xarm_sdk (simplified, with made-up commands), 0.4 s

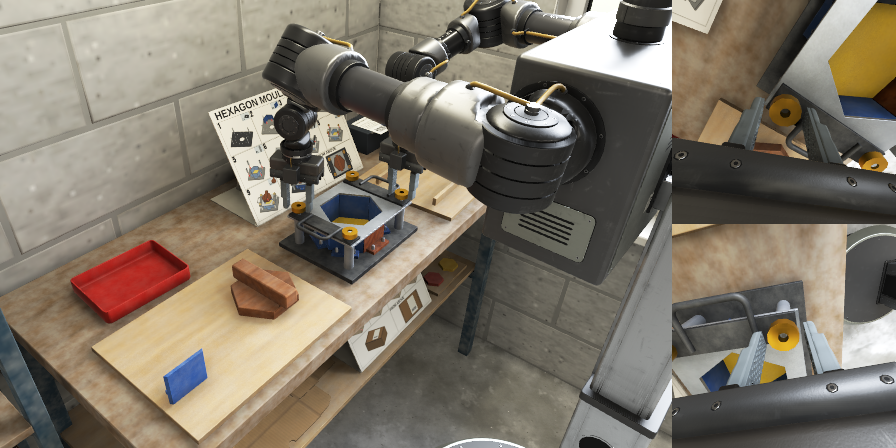R 479 -127 121, 0 0 -100, -99 -11 0, 43. L 616 84 121, 0 0 -100, -90 -43 -1, 43. Camera -144 808 786, 55 -62 -57, -74 -67 1
right.set_servo_cartesian([479.0, -126.9, 121.2, 179.7, 0.1, -83.4])
right.set_gripper_position(330)
left.set_servo_cartesian([615.9, 84.5, 121.2, -179.7, 0.1, -64.8])
left.set_gripper_position(335)

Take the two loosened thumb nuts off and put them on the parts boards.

right.set_servo_cartesian([479.3, -127.5, 121.9, 179.8, 0.1, -135.1])
left.set_servo_cartesian([615.8, 83.3, 120.4, -179.9, 0.2, -116.6])
